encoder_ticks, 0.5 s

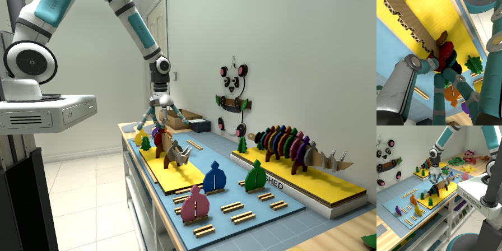R joints -30 21 125 2 35 -78, 427 215 171, -1 2 -100, -28 96 2, 13, tips 0 -15 146, 104 -33 137, 9 12 146, -9 12 147, -105 -34 136. Torso joints 750. Base. Camera 435 -670 371, 12 97 -22, 99 -13 -1
1711,2283,3466,2070,2442,1155,13,0,-15,146,104,-33,137,9,12,146,-9,12,147,-105,-34,136,750,0,0,2048

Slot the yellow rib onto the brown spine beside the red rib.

1623,2262,3449,2068,2480,1246,14,0,-14,146,112,-37,129,9,12,146,-9,12,146,-115,-37,128,750,0,0,2048
